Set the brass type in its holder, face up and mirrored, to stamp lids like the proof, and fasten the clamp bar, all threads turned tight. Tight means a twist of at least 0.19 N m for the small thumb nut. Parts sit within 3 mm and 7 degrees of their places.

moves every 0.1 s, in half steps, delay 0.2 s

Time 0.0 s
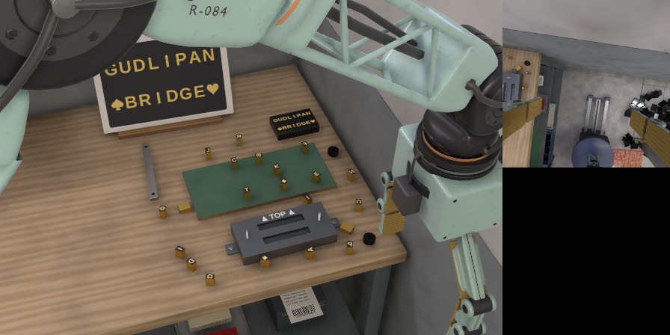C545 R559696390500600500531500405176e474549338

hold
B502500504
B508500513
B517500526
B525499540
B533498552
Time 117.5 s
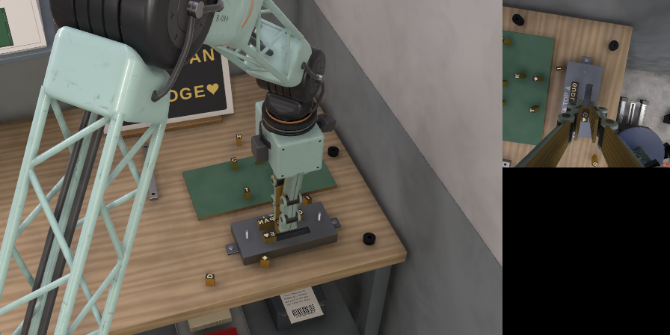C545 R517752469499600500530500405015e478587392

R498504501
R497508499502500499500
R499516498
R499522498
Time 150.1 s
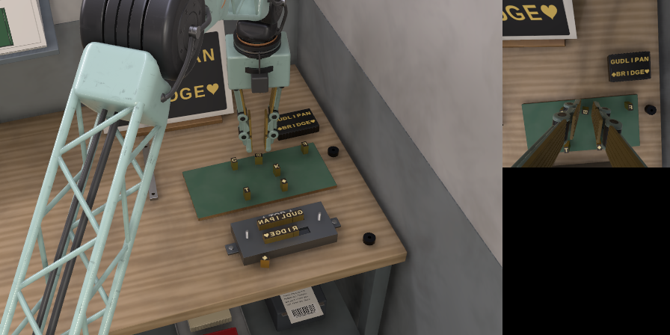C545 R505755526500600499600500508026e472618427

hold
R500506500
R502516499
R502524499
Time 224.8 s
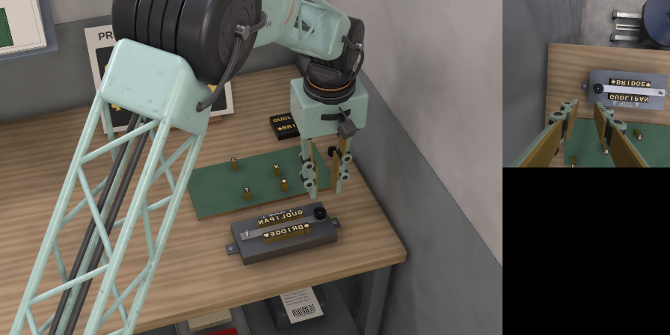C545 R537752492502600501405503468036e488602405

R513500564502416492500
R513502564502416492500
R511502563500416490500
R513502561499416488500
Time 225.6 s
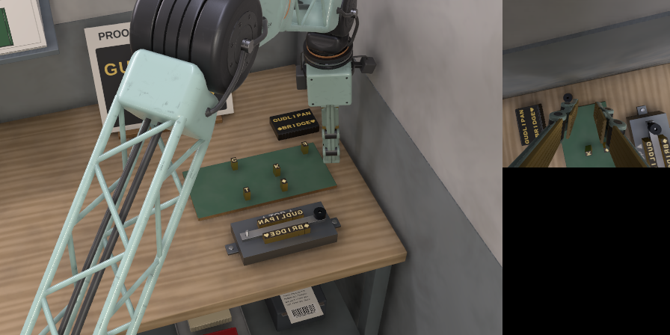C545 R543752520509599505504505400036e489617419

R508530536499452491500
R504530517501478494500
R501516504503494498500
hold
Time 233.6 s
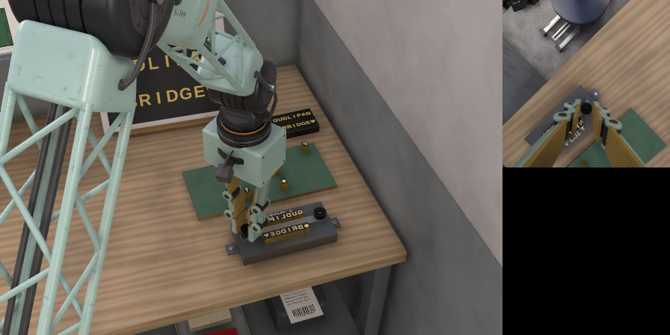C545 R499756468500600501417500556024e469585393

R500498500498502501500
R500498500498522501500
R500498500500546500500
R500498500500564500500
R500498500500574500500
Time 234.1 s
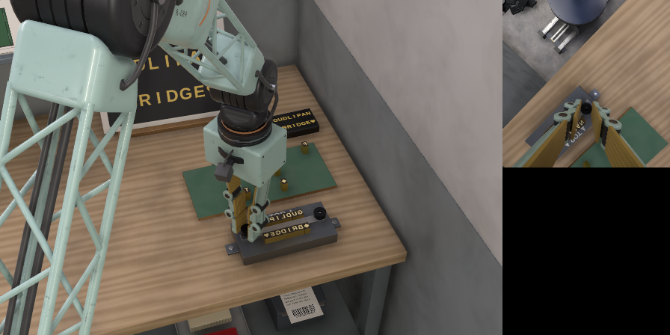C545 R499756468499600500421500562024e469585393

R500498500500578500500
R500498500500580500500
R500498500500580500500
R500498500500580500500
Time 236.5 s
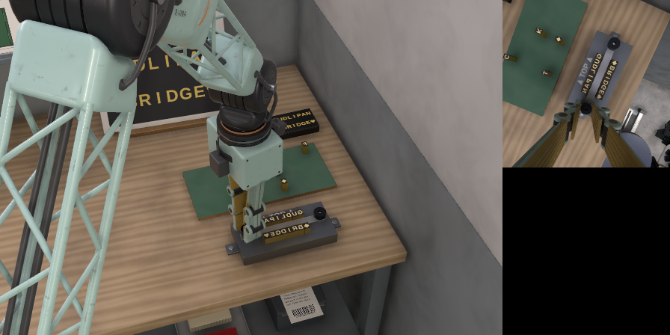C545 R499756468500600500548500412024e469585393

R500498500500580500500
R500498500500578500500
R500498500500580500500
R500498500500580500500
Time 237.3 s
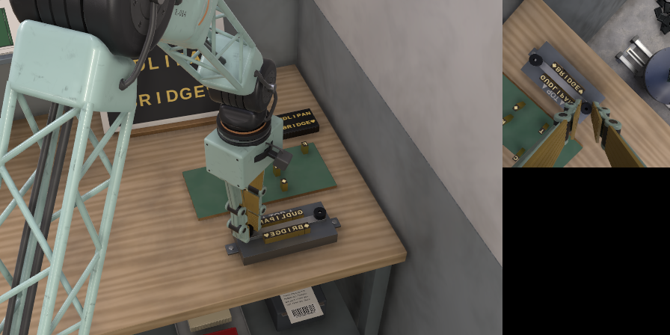C545 R499756468500600500435500424024e469585393

R500498500500580500500
R500498500501578502500
R500498500500572500500
R500498500500560500500
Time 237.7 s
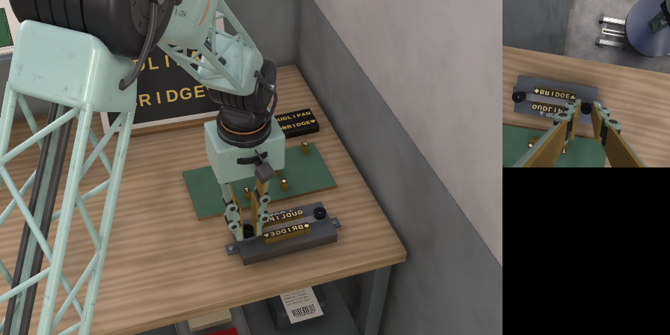C545 R499756468500600500403500474024e469585393

R500498500500536500500
hold
hold
hold
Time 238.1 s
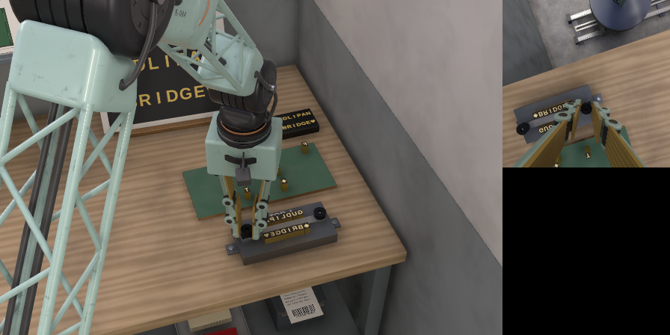C545 R499756468500600500402500517024e469585393

hold
R500496500
hold
hold
R500496500500500500510
R500496500500500500508
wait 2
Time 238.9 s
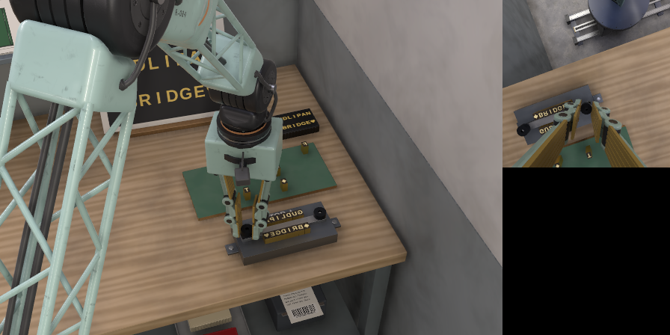C545 R499756468500600500402500518024e469585393

R500500500500490500500
R500500500500466500500
R500500500500444500500
R500500500500430500500
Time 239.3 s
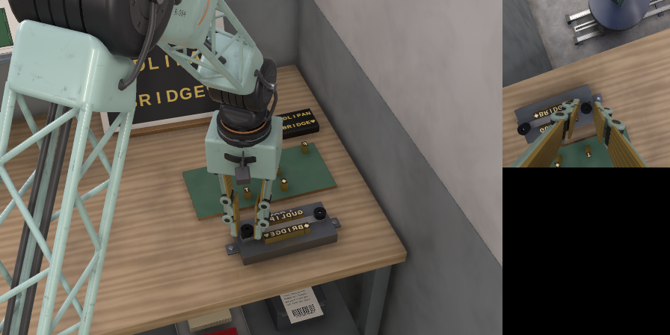C545 R499755468500600500401500515032e469585393

R500500500500424500500
R500500500500420500500
R500500500500420500500
R500500500500420500500
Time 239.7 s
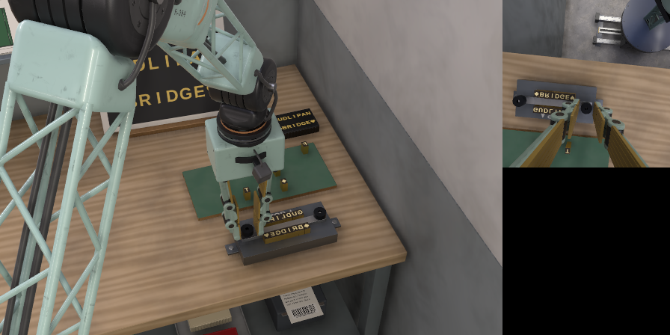C545 R499755468500600500406500467032e469585393

R500500500500420500500
R500500500500422500500
R500500500500422500500
R500500500500420500500
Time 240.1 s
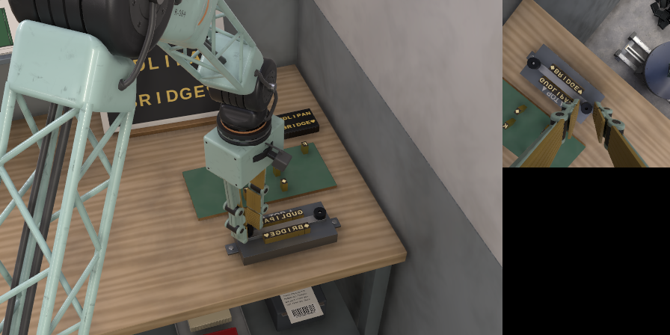C545 R499755468500600500442500419032e469585393

R500500500500420500500
R500500500500420500500
R500500500500422500500
R500500500500422500500
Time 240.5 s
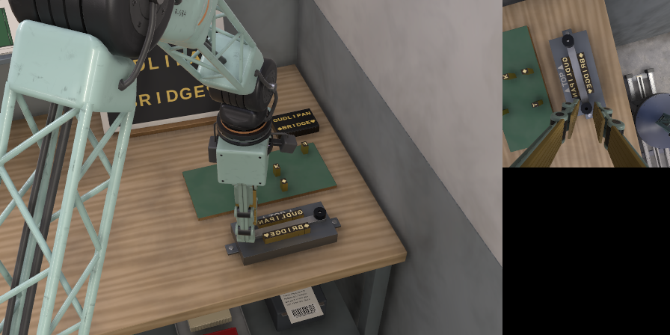C545 R499755468500600500498500400032e469585393

R500500500500420500500
R500500500500420500500
R500500500500420500500
R500500500500420500500
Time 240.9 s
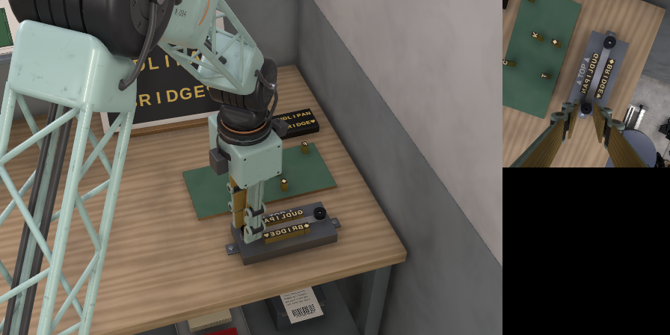C545 R499755468500600500555500416032e469585393

R500500500500422500500
R500500500500422500500
R500500500500420500500
R500500500502420499500
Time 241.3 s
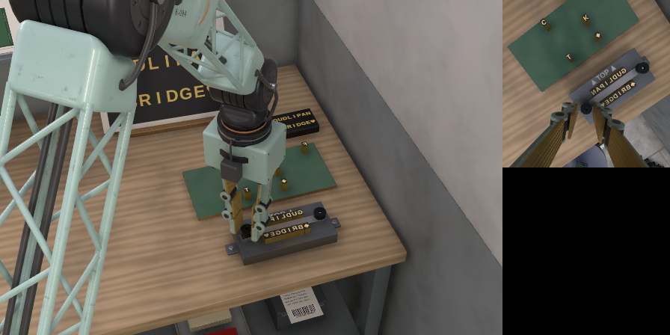C545 R499755468500600500593500462032e469585393

R500500500502420499500
R500500500500420500500
R500500500500422500500
R502500499500422500500
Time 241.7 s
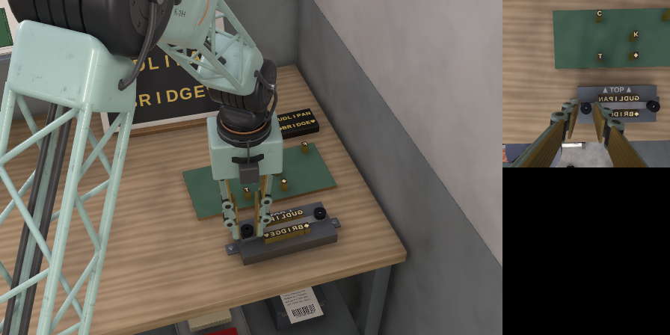C545 R499755468500600501598500522032e469585392

R499498498500420500500
R500500500500420500500
R500500500500420500500
R500500500500420500500
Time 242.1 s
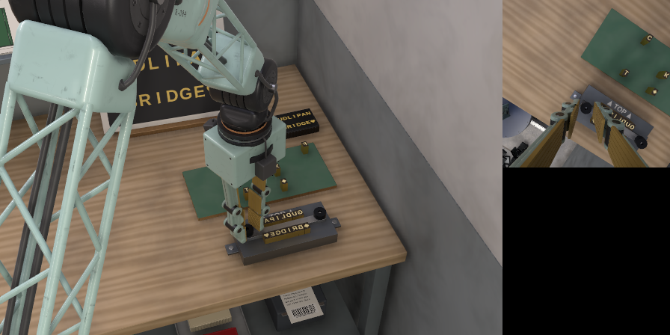C545 R499755468500600500568500573032e469585392

R500500500500420500500
R500500500500422500500
R500500500500422500500
R500500500502420499500
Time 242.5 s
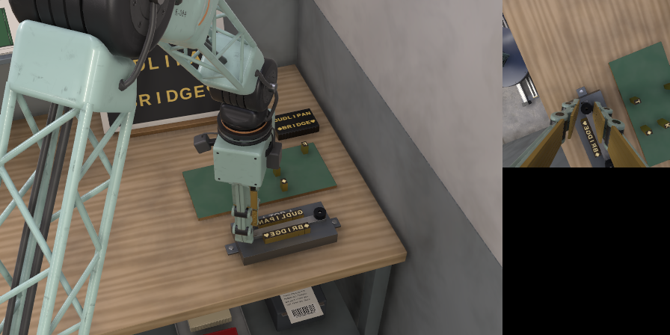C545 R499755468500600500514500599032e469585393

R500500500502420499500
R500500500500422500500
R500500500500426500500
R500500500500434500500
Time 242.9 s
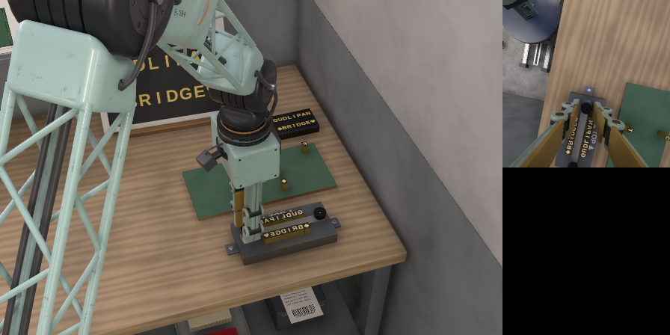C545 R499755468500600500456500590032e469585392

R500500500500450500468
R500500500500476500500
hold
hold
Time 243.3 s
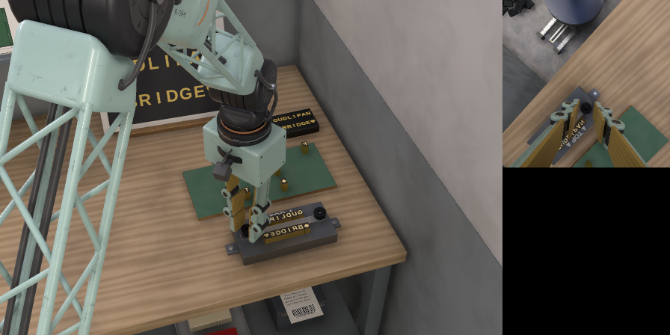C545 R499755468500600500419500558032e469585392

hold
hold
R500500500500512500500
R500500500500534500500
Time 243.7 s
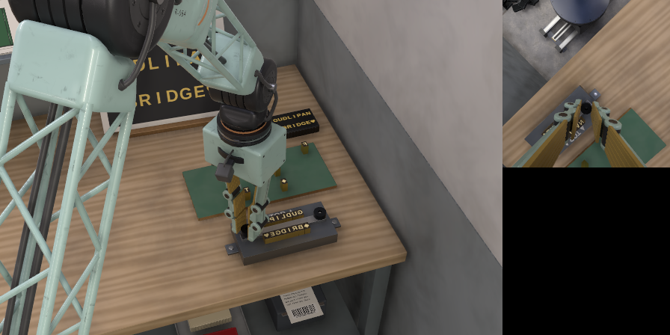C545 R499755468500600500417500556023e469585392

R500500500500554500500
R500500500500570500500
R500500500500578500500
R500500500500580500500
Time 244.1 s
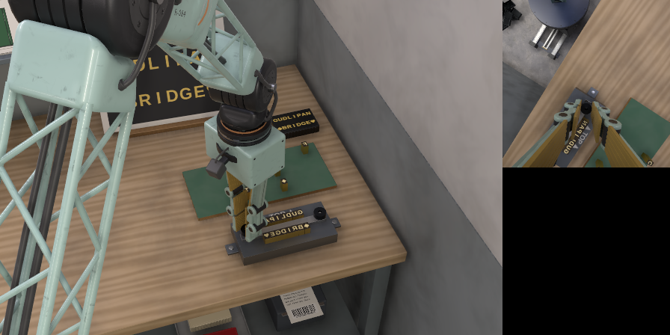C545 R499755468500600500438500578023e469585392

R500500500500580500500
R500500500500578500500
R500500500500578500500
R500500500500580500500
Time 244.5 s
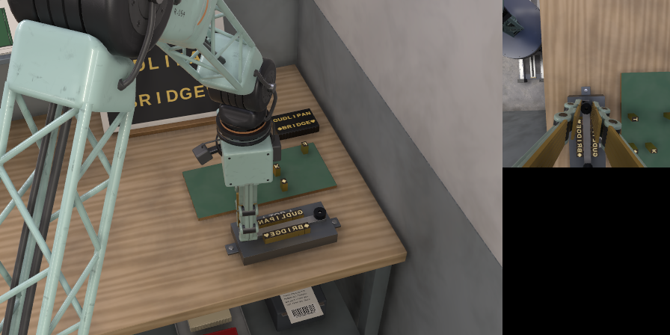C545 R499755468500600500493500600023e469585393

R500500500500580500500
R500500500501580502500
R500500500501580502500
R500500500500578500500
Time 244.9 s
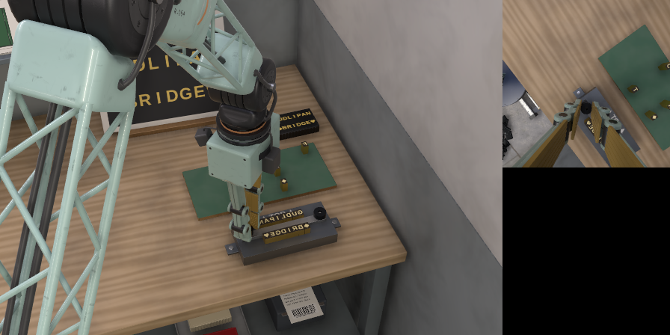C545 R499755468500600500544500590023e469585393

R500500500498578501500
R500500500500580500500
R500500500500580500500
R500500500500580500500
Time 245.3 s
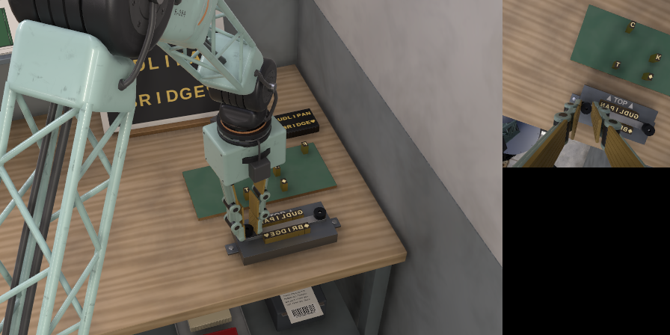C545 R499755468500600500591500542023e469585393

R500500500500580500500
R500500500500580500500
R500500500501580502500
R500500500500580500500
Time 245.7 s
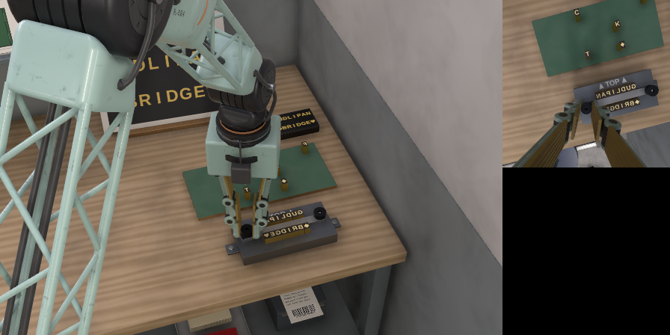C545 R499755468500600500599500483023e469585393

R500500500498578501500
R500498500499578503500
R500498500501580502500
R500498500502580499500
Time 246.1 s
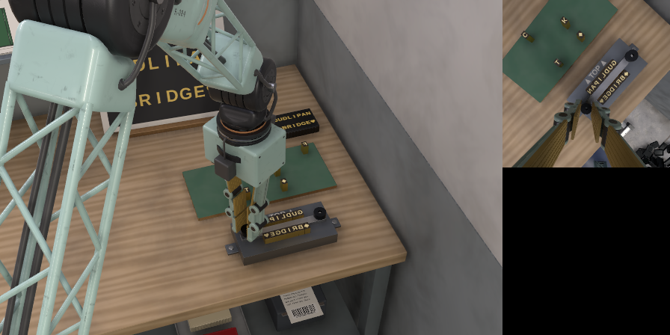C545 R499756468500600500572500431023e469585393

R500498500500580500500
R500498500500580500500
R500498500500578500500
R500498500500578500500
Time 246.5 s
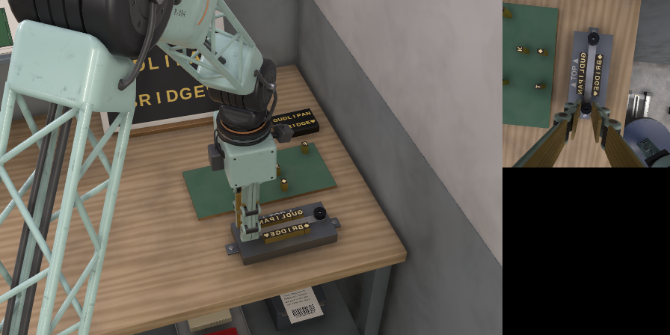C545 R499756468500600500519500402023e469585393

R500498500500580500500
R500498500500580500500
R500498500500580500500
R500498500501580502500
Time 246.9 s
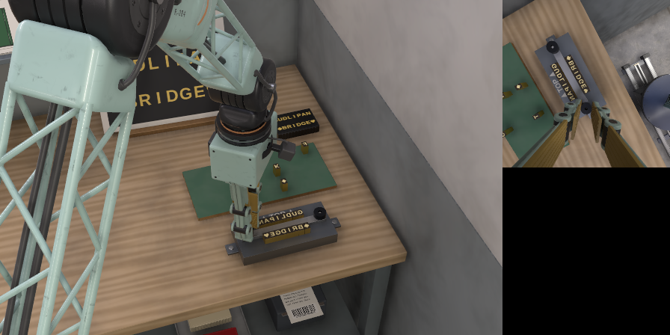C545 R499756468500600500460500408023e469585393

R500498500500580500500
R500498500500580500500
R500498500500578500500
R500498500501578502500
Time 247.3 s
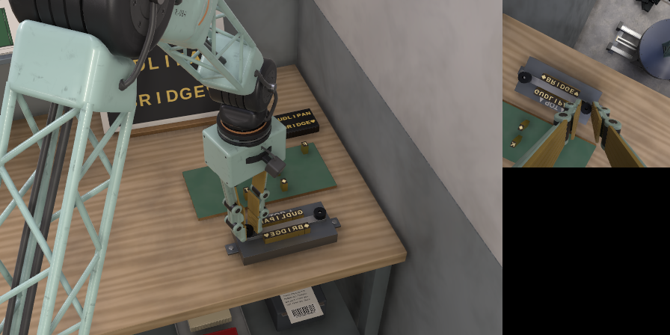C545 R499756468500600500415500447023e469585393

R500498500500576500500
R500498500500566500500
R500498500500548500500
R500498500500524500500
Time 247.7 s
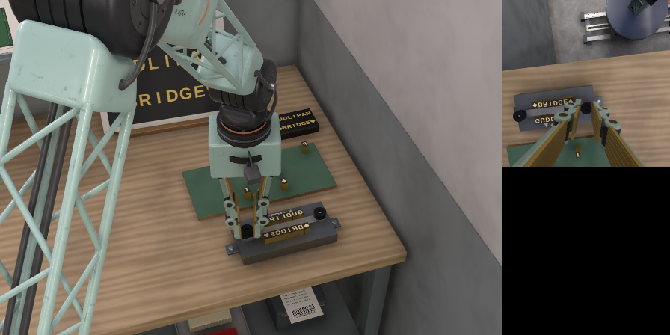C545 R499756468500600500400500502023e469585393

hold
hold
R500498500500500500510
R500498500500500500508
hold
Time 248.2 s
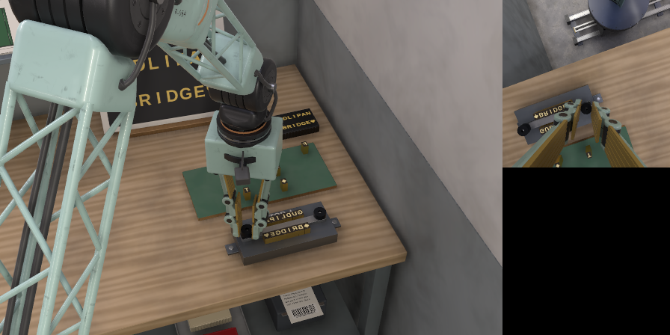C545 R499756468500600500402500518023e469585393

hold
R500500500500496500500
R500500500500478500500
R500500500500456500500
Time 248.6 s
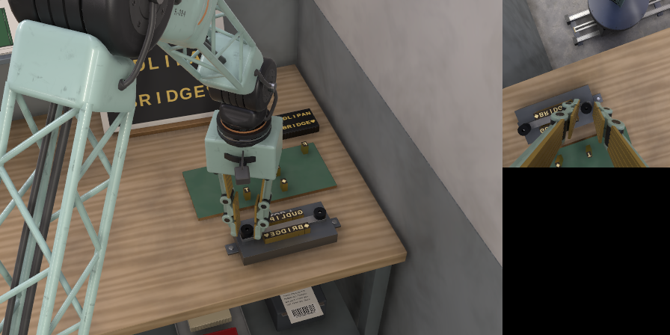C545 R499755468500600500402500518031e469585393

R500500500500436500500
R500500500500424500500
R500500500500422500500
R500500500500422500500
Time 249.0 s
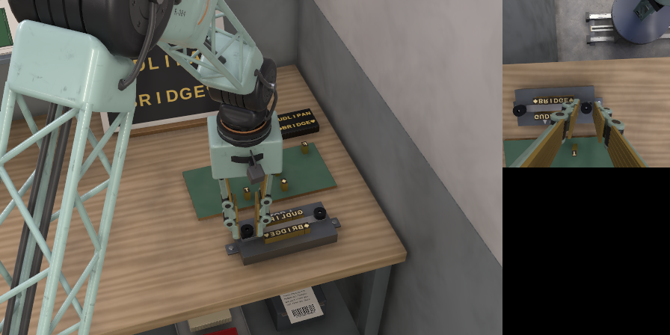C545 R499755468500600500402500480031e469585393

R500500500500420500500
R500500500500420500500
R500500500500420500500
R500500500500420500500
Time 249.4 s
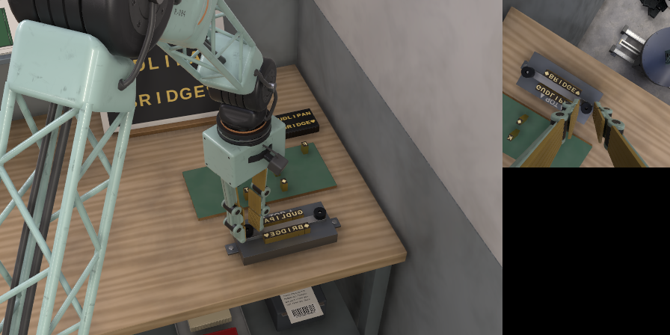C545 R499755468500600500430500428031e469585393

R500500500500420500500
R500500500500422500500
R500500500500422500500
R500500500500420500500
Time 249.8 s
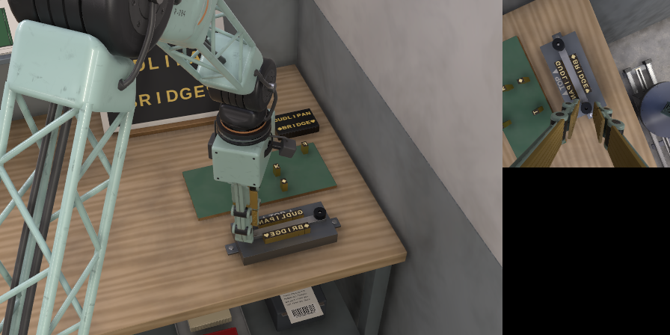C545 R499755468500600500483500401031e469585393

R500500500500420500500
R500500500500422500500
R500500500500422500500
R500500500500420500500
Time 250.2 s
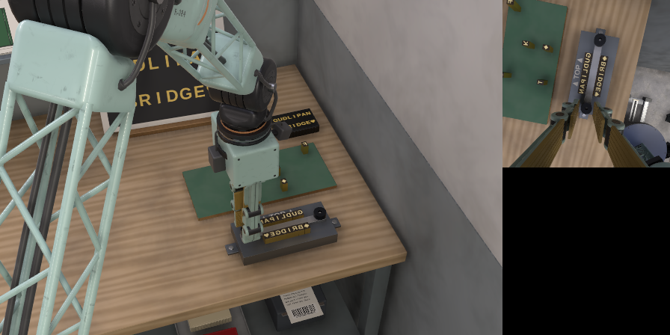C545 R499755468500600500542500409031e469585393

R500500500500420500500
R500500500500420500500
R500500500500420500500
R500500500500422500500
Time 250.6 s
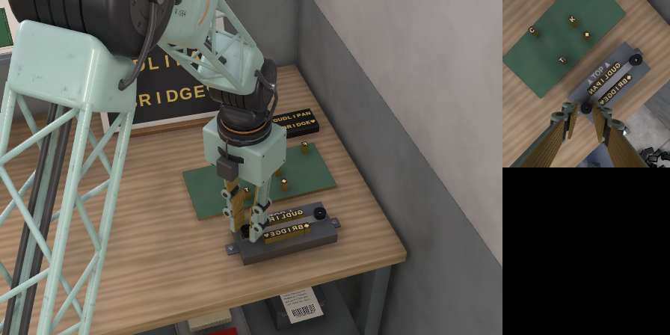C545 R499755468500600500586500449031e469585392

R500500500500422500500
R500500500500420500500
R500500500500420500500
R500500500502420499500
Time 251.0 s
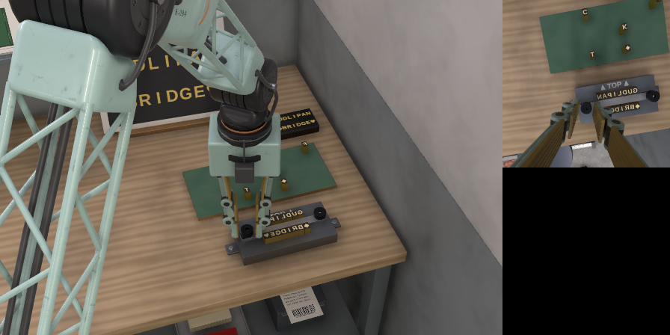C545 R499755468500600500600500507031e469585393

R500500500502420499500
R500500500500422500500
R500500500500422500500
R500500500500420500500
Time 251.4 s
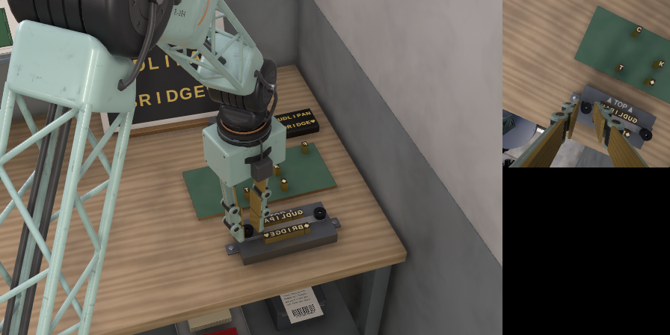C545 R499755468500600501578500562031e469585392

R500500500500420500500
R500500500500420500500
R502500499500422500500
R500500500500422500500
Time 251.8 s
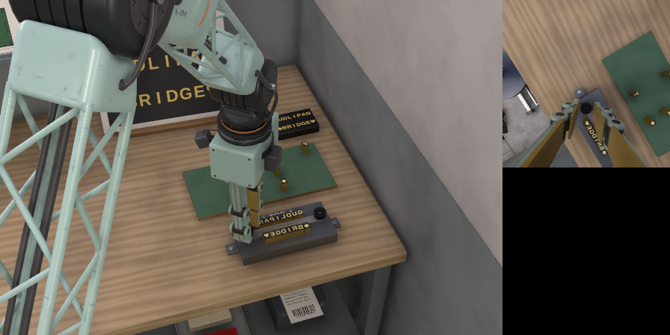C545 R499755468500600500529500596031e469585393

R500502500500420500500
R500500500502420499500
R500500500502420499500
R500500500500422500500
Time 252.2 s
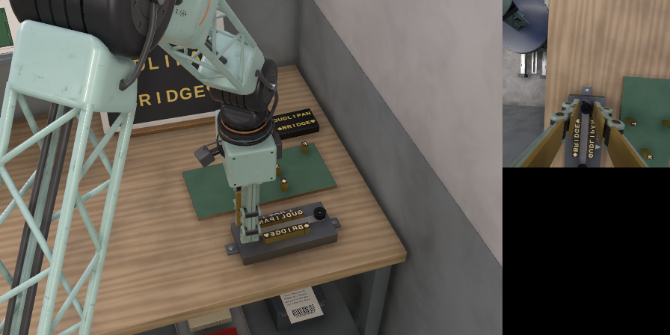C545 R499756468500600500469500595031e469585393

R500500500500430500500
R500500500500442500469
R500498500500464500500
R500500500
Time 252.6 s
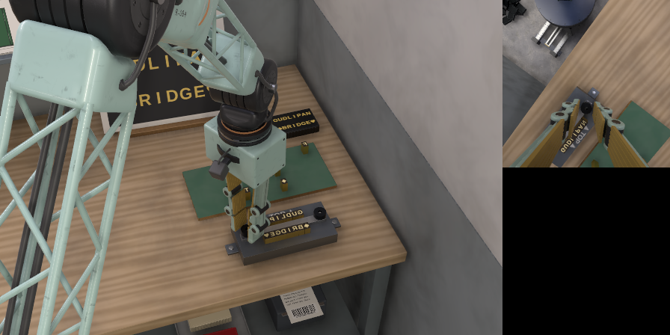C545 R499755468500600500424500565031e469585393

hold
hold
hold
R500500500500502500500
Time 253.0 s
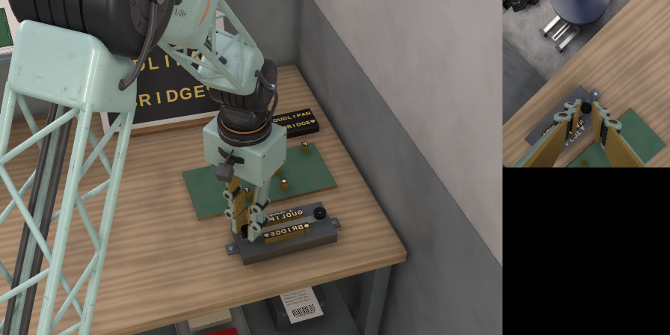C545 R499755468500600500417500556023e469585393

R500500500500522500500
R500500500500546500500
R500500500500564500500
R500500500500574500500
R500500500500578500500
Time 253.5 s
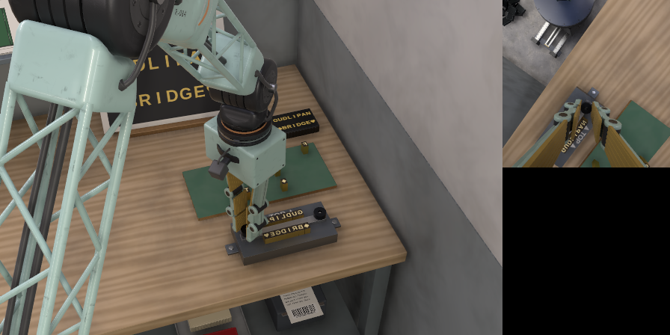C545 R499755468500600500433500574023e469585392

R500500500500580500500
R500500500500580500500
R500500500498578501500
R500500500498578501500
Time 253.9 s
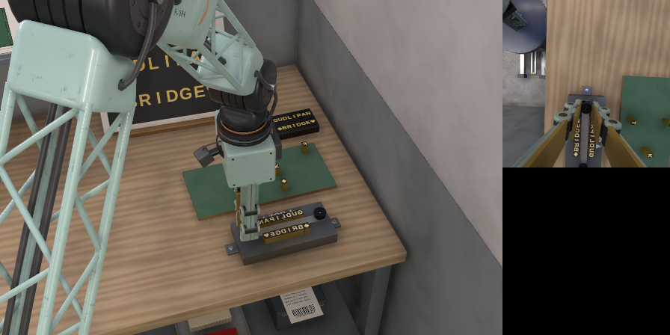C545 R499755468500600501486500599023e469585392

R500500500500580500500
R500500500500580500500
R500500500500580500500
R500500500500580500500
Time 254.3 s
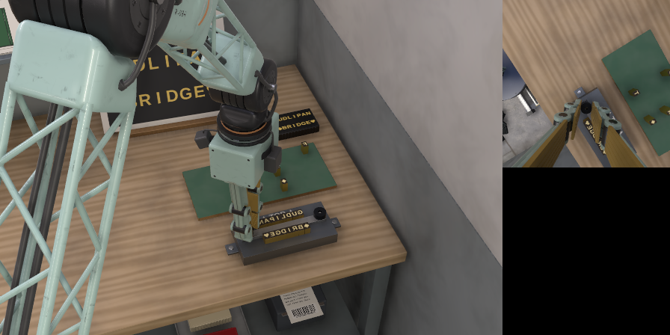C545 R499755468500600500544500590023e469585392

R500500500500580500500
R500500500500580500500
R500500500500578500500
R500500500500578500500
